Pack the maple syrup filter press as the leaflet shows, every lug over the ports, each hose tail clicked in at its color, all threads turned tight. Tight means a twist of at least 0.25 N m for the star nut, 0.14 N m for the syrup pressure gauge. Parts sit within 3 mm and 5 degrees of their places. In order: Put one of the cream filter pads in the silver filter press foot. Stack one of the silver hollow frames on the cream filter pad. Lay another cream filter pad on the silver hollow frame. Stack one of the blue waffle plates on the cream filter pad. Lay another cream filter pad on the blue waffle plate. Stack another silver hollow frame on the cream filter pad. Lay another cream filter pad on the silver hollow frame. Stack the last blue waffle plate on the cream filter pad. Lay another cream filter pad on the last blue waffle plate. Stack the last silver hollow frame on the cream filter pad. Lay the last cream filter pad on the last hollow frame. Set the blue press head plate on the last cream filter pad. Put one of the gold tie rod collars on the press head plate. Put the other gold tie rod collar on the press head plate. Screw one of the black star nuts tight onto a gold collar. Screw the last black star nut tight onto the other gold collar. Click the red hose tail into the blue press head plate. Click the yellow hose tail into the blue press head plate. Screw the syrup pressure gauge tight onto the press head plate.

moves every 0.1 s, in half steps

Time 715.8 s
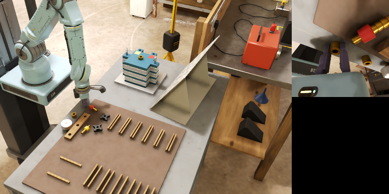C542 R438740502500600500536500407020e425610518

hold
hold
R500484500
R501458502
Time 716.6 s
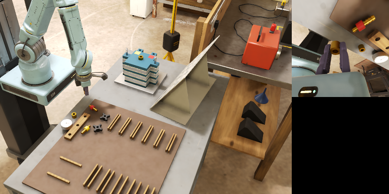C542 R442721506500600502541501409019e416600533

R548416550503482501500
R551424555504478500500
R551436555503478501500
R547448553502478499500
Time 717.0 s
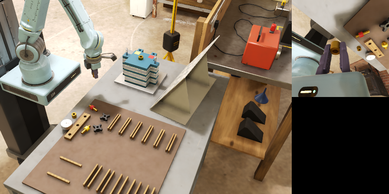C542 R453705518500600504555503416019e405595544

R553450559502476499500
R559448569500474500500
R562448577500472500500
R557454573500474500500
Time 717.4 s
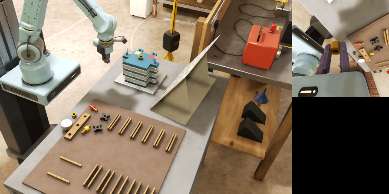C542 R465694534499600504571503429019e403594549

R553462566500474500500
R553468566499474498500
R554476572497474499500
R563482583497472499500
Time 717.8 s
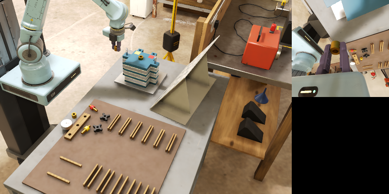C542 R477687549499600502583502445019e406595553

R566490584496472498500
R557500573496474498500
R539504551499482498500
R517504523
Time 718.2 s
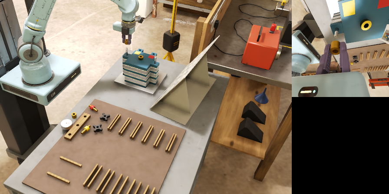C542 R488687563500600500591500459019e415600560

R502500503502498499500
hold
hold
hold
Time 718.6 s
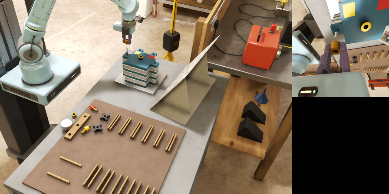C542 R488687563500600501591500459019e415600560

R498512501
R498524501
R500524500
R500514500
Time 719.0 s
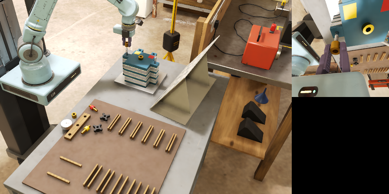C542 R488691563500600500591500459019e416601560

R500510500
R500510500
R500512500
R500512500
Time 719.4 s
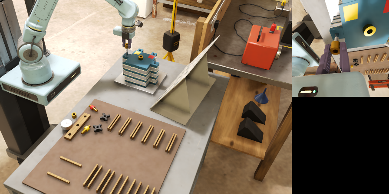C542 R488694563500600500591500459019e417601560

R500508500
hold
hold
R500524500
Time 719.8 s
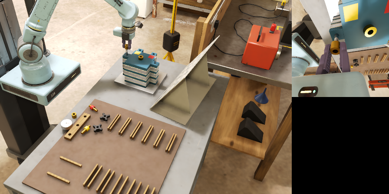C542 R488695563500600500591500459019e418601560

R500546500
R500546500
R500532500
R500520500
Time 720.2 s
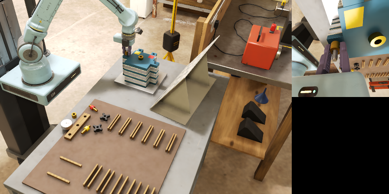C542 R488704563500600500591500459019e422604561

hold
hold
hold
R500500500500500500516
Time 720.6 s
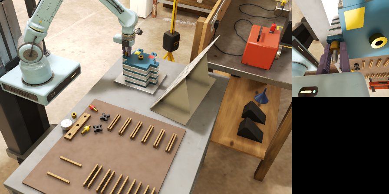C542 R488704563500600500591500459019e422604561

hold
hold
hold
R500494500
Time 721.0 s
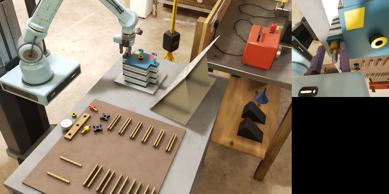C542 R488704563500600500591500459035e422604561

R503472498
R504448495
R499436484
R493438466499502498500
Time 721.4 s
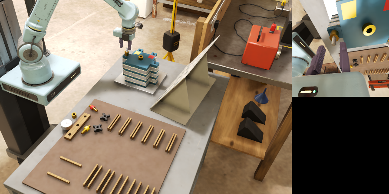C542 R488693560500600500591500459035e418602560

R485444441501508497500
R475454419501512497500
R464472405502516499500
R453492402502520499500
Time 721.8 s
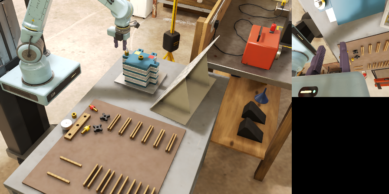C542 R481685542502600501586499450035e410597553

R446510402502524499500
R446526413502524499500
R452536426501522502500
R454538437501520502500
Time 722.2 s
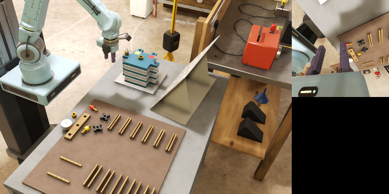C542 R470691524503600502576499435035e405595547

R449546433501522502500
R441554424500526500500
R437560421500530500500
R436558427502532499500
